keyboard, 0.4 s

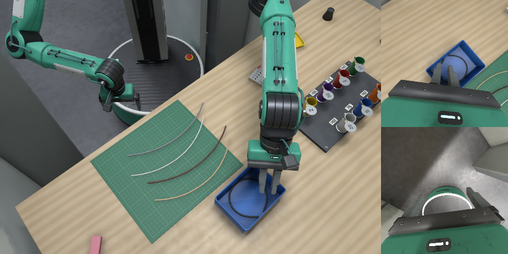R -266 997 631, 0 100 0, -100 0 -4, 110. L 177 734 235, -1 86 -51, -99 5 11, 16. Camera 1668, -1 88 48, 100 1 0

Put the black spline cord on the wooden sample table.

L> d7 f31 i1 q2
